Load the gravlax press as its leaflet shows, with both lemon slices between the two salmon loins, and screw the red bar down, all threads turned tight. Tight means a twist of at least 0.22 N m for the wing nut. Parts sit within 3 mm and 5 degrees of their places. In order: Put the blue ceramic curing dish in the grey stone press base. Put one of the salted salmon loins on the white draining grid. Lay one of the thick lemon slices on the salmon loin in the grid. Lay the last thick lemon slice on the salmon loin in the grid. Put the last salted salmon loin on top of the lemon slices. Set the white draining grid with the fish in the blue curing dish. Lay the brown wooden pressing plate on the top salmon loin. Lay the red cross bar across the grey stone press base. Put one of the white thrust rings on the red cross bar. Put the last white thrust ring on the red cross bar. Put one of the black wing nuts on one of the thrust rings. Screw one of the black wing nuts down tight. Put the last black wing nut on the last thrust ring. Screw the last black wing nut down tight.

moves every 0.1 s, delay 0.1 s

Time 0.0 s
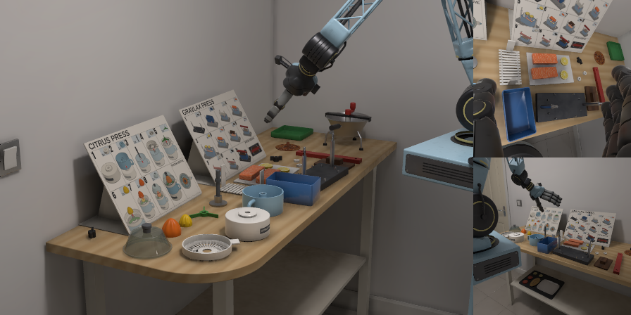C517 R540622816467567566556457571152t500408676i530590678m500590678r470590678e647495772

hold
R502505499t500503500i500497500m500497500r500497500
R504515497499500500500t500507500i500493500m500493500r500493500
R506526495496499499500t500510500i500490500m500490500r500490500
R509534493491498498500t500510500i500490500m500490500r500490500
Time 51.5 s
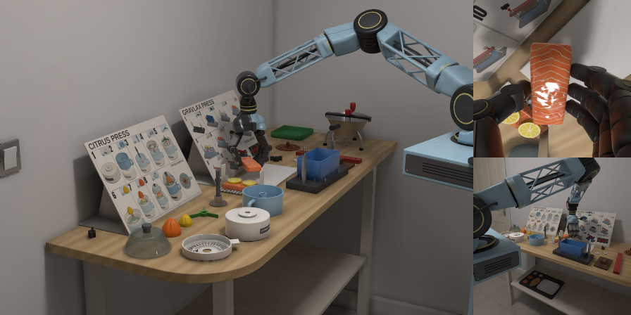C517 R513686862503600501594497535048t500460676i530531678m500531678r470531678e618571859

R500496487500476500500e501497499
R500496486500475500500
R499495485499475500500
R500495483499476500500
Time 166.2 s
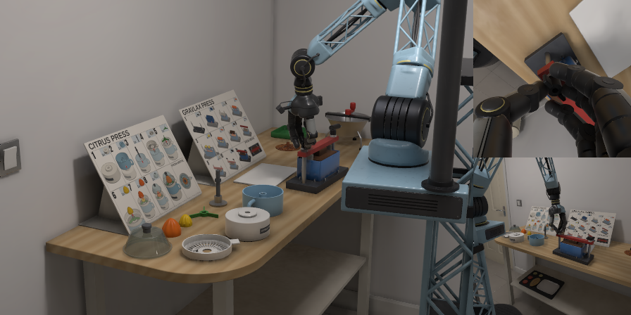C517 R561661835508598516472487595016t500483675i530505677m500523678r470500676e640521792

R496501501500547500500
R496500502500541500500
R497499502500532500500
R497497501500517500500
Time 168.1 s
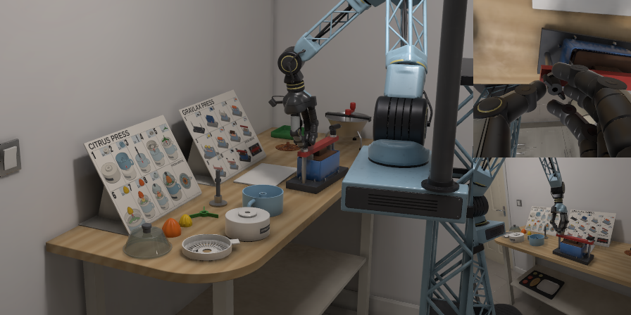C517 R559659836517598507543487589024t500479676i530508676m500527678r470504676e627517791

Rt500488500i500517501m500510500r500520501
Rt500492500m500507500r500517501
Rt500496500m500503500
Rt500499500m500499500r500504500
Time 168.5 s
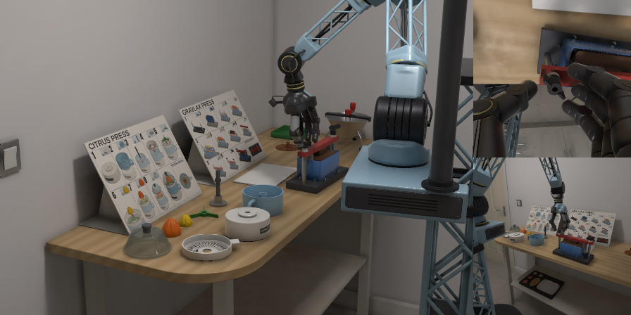C517 R559659836517598507543487589048t500467676i530529678m500538678r470527677e627517791

R500499502499500501500m500498500
R499499506499500502500m500497500r500499500
R498500511499500504500m500497500
R496501517498499507500m500497500
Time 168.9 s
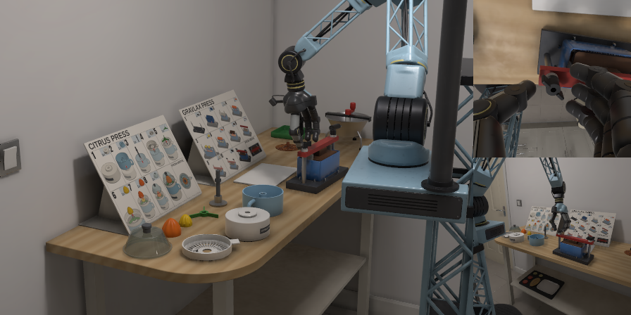C517 R559659837515599506543488589050t500465676i530532678m500538678r470533678e628518792

R497502521497499508500m500497500
R500502524497499508500t500501500m500497500
R504502522497498508500m500497500
R510501519498498505500t500502500
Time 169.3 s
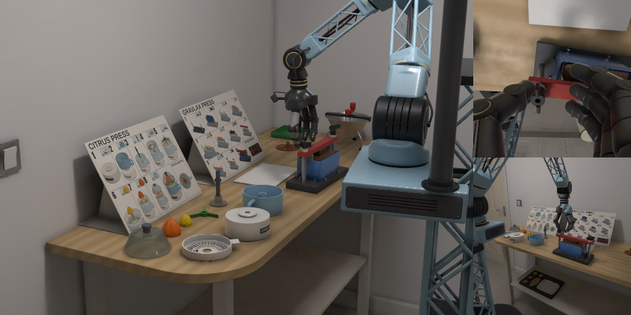C517 R558660844506600503543495590048t500464676i530532678m500535678r470532678e636524797

R516500515500498502500
R518500507500497501500t500503500
R520500500500497501500
R520500493500497500500t500503499
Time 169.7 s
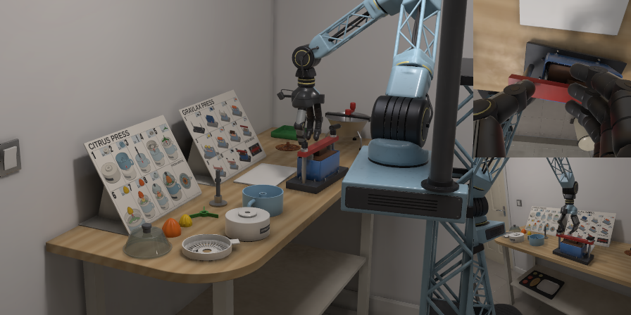C517 R562660851500600500540500592046t500464676i530532678m500533678r470532678e644527798

R516500486500496499500t500503499
R508500481500495500500e503490488
R501501479500495500500e500490490
R494501479500495500500t500498501
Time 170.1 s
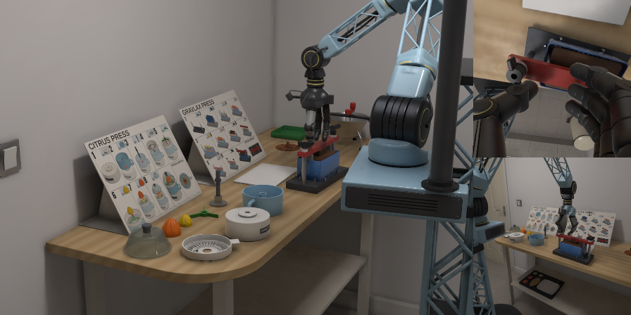C517 R570660846500600500534500594041t500468675i530532678m500533678r470532678e648525793

R487500483500495500500t500497501
R481500488500495500500t500496501
R477500495500494500500t500496501
R476500503500494500500t500495501
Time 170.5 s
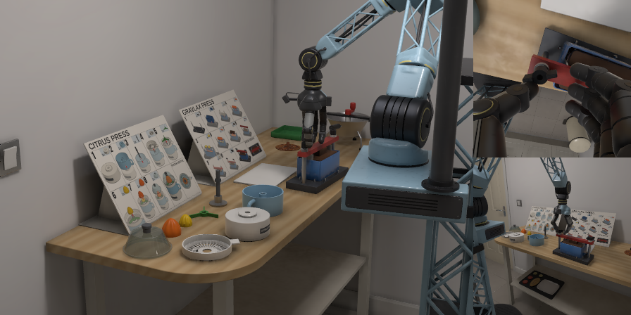C517 R565660839500600501527499596041t500468675i530532678m500533678r470532678e646523792

R478500510500494500500
R484500515500494500500
R490500519500494500500
R499500522500495500500
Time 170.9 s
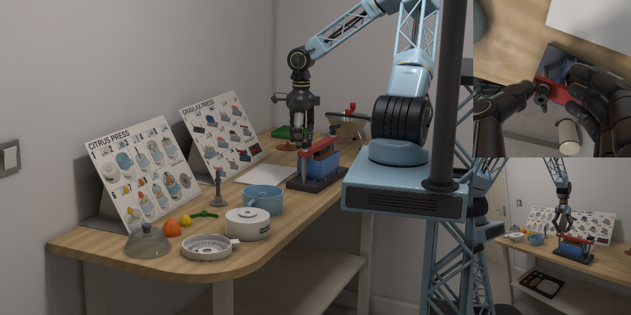C517 R556660842500600500518500598046t500463676i530532678m500533678r470532678e642527799

R505500521500495500500t500502500
R512500517500494500500
R517500510500494500500t500504499
R520500502501494500500
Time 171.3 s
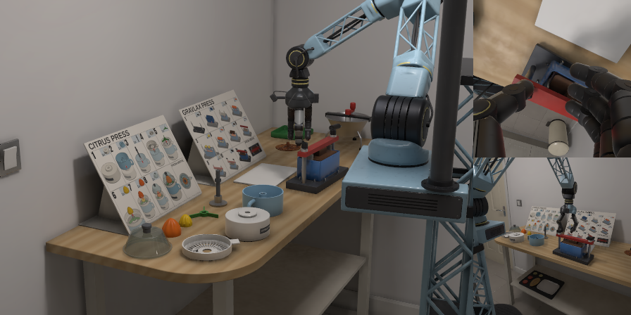C517 R557660850500600500511500599048t500462677i530532678m500533678r470532678e644532803

R520500495501494500500t500504499
R516500488500494500500
R511501483500494500500
R504501479500494500500
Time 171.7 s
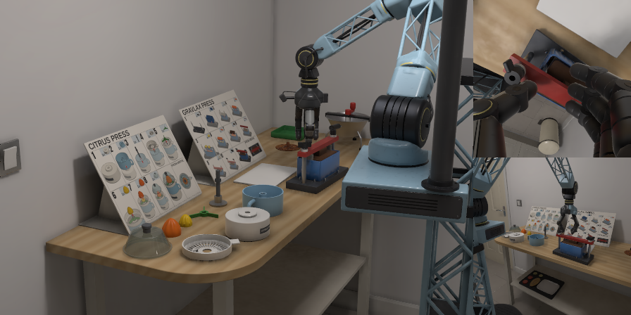C517 R565660850500600500501500600042t500467675i530532678m500533678r470532678e650531799

R496500477500494500500t500498500
R489500480500494500500e492494497
R483500486500494500500t500497501
R478500492499494500500t500496501
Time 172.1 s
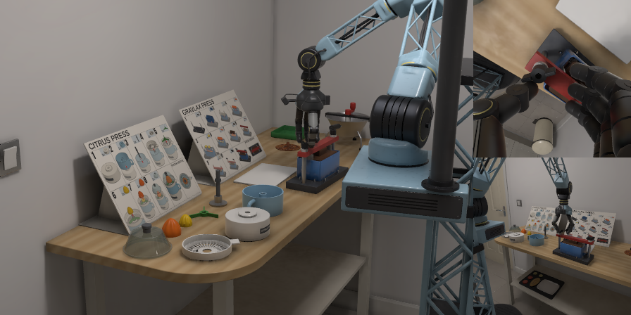C517 R564661841500600501492499600041t500468675i530532678m500533678r470532678e651528796

R476500498499494500500
R477500506500494500500
R481500513500494500500t500499500
R488500518500495500500
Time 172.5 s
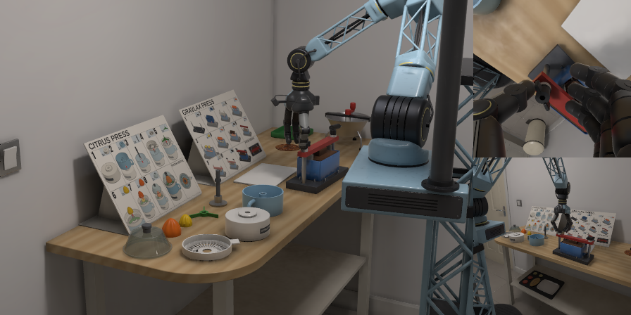C517 R556661839500600500483500599045t500464676i530532678m500533678r470532678e645531801

R496500521500495500500
R503500520500494500500t500502500
R510500518501494501500t500503500
R516500513501494500500t500504499
